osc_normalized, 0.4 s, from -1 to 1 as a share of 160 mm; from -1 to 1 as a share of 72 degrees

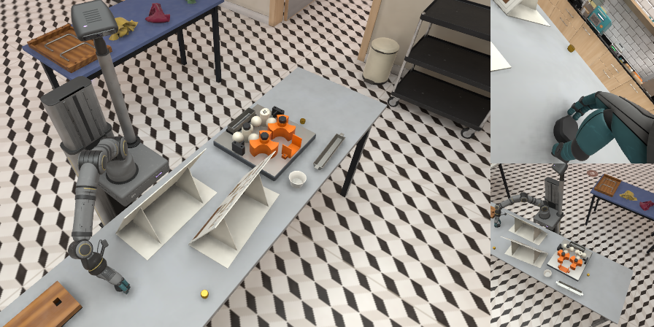R 487 -363 17, 0 0 -100, 99 11 0, 49, tips 12 8 104, 20 70 105, 6 70 105. Base. Camera 1187 -521 1334, -40 52 -75, 79 61 1

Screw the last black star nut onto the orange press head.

[0.000, 0.000, 0.000, 0.000, 0.000, 0.000, 0.23, 0.003, 0.070, 0.000, -0.004, -0.064, 0.000, 0.000, -0.061, 0.000, 0.000, 0.000, 0.000]
